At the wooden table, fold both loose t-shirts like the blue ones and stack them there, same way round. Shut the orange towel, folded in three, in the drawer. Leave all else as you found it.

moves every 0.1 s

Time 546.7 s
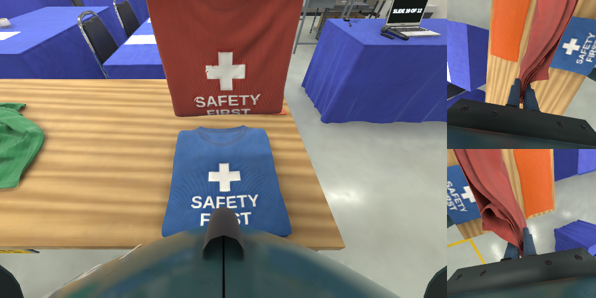C548 R528502355500594533499467594008e579492298 L470504354500594534501534406008e418493298 E500548

R499504476e515492488 L498504476e485493487
R499504476499500500500e514491487 L499504475e485492486
R499504476e513490486 L499504475499500500500e487491486
R500504476499500500500e512490485 L499504476e488491485
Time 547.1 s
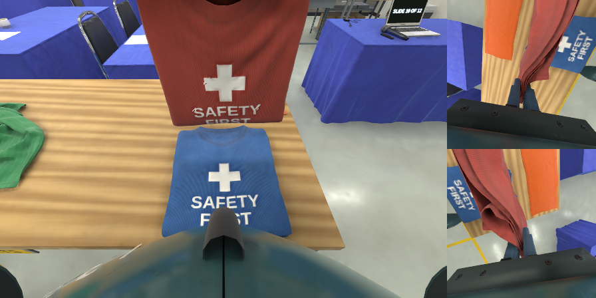C548 R527504343500595533499467595008e586489292 L469506342500595532501532405008e411490292 E500548

R500504476e511491484 L499504476e489491484
R500503475499500501500e510491484 L499504476499500500500e490490484
R499503475e510494487 L500504476e491491484
R500504476498500500500e509497491 L500505475498500500500e491494487
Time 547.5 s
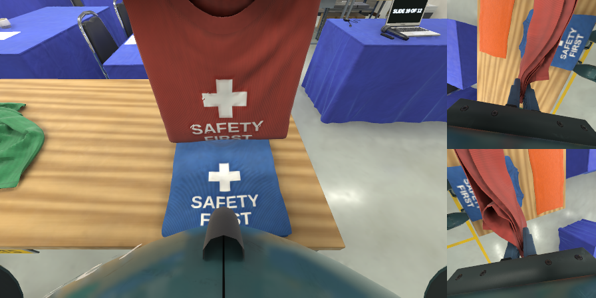C548 R527506332500595532500468595008e591485286 L469508331500595532501532405008e406486285 E500548

R500505476497500500500 L500505475496501500500
R500505476495500500500 L499505476495500500500
R500505475494500500500 L500505476494500500500
R500505475494500500500 L500505475494500500500
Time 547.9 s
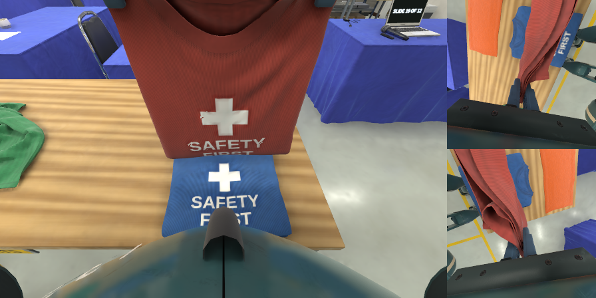C548 R527508323500596527500473596008e593485284 L469510322500596527501527404008e403486282 E500548

R500505475494500500500 L499506475494500501500
R500506475494500500500 L500506475494500501500
R500506476494500500500e504499494 L500506475494500500500e496499494
R500506475494500500500e504498494 L500507475494500500500e495499493
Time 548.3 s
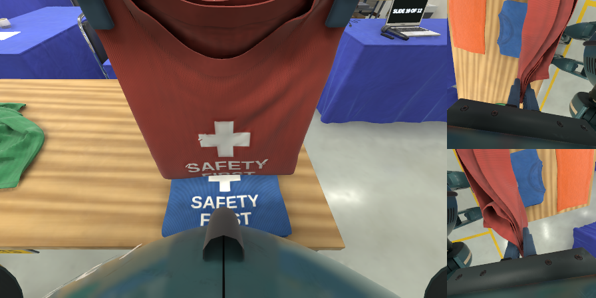C548 R527511310500598518499482598008e595485282 L469513309500598517501517402008e401486280 E500548

R500506475494500500500e504499496 L499507475494500500500e495500495
R500506475493500500500e504500497 L500507476494500500500e496500497
R500507475493500500500 L500507476493500500500e496500497
R500507475494500500500 L500506475493500500500
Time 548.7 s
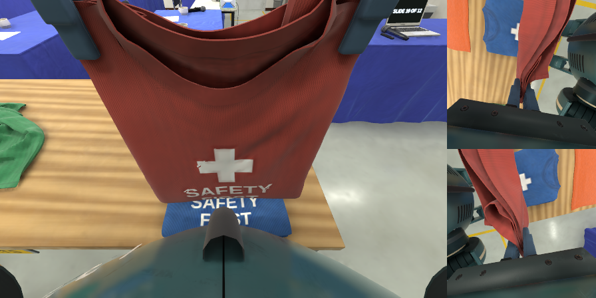C548 R528514299500600508499492600008e597485280 L469516298500600508501508400008e399486279 E500548

R500506475494500500500 L500506475493500500500
R500506476493500500500 L500506475493500500500
R500506476493500500500 L500507475493500500500
R500506477493500500500 L500507477493500500500
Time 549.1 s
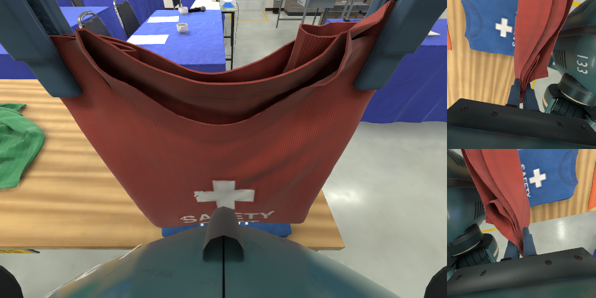C548 R528518288500600499499501600008e599486279 L469519287500600499501499400008e398486278 E500548

R500503485 L500504486
hold
R500500500
R500500501499500500500 L500499500
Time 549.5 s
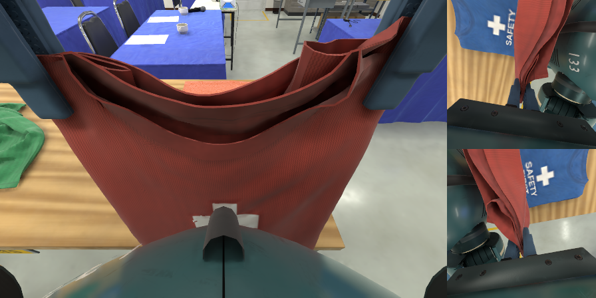C548 R528518284500600495499505600008e600486279 L469520283500600495501495400008e397487277 E500548

hold
R500500500
hold
hold
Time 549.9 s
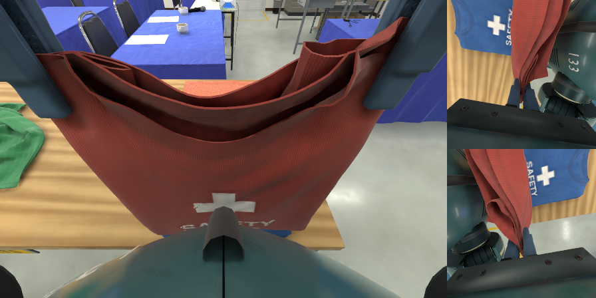C548 R528518284500600495499505600008e599486279 L469520283500600495501495400008e397487277 E500548

hold
hold
R500500499
hold
